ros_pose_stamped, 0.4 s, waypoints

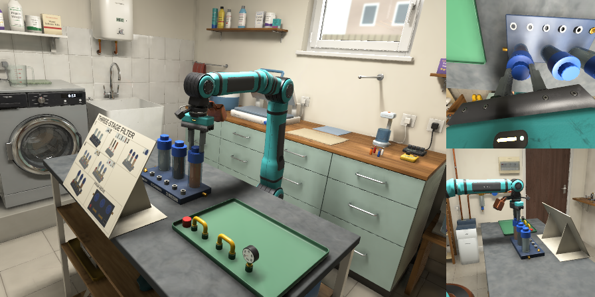R 492 404 1044, 0 0 -100, 82 -57 0, 34. Base. Camera 528 1410 1378, -13 -94 -31, -99 11 7
pose: {position: {x: 0.4915, y: 0.4038, z: 1.0444}, orientation: {x: 0.886, y: 0.464, z: -0.001, w: 0.000}}
gripper: {position: 0.0343}
base: {forward: 0.0000, left: 0.0000, turn_left: 0.000}

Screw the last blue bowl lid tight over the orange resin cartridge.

pose: {position: {x: 0.4917, y: 0.4037, z: 1.0430}, orientation: {x: 0.888, y: 0.459, z: -0.002, w: 0.000}}
gripper: {position: 0.0463}
base: {forward: 0.0001, left: 0.0000, turn_left: 0.000}
